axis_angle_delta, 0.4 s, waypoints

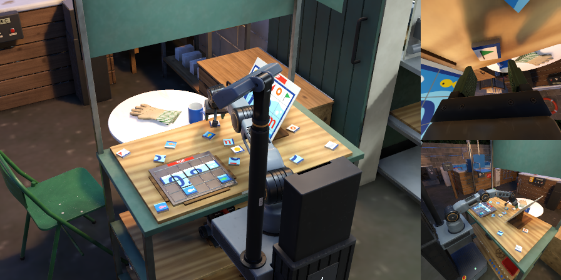R 764 -140 68, 43 -16 -89, 34 94 -1, 62. Base. Camera -1122 898 1419, 72 -39 -57, -48 -88 -1

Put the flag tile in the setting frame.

position: 0.2 -0.1 -2.6; rotation: 0.01 -0.22 0.98 0.5
base: 0.0 0.0 0.0
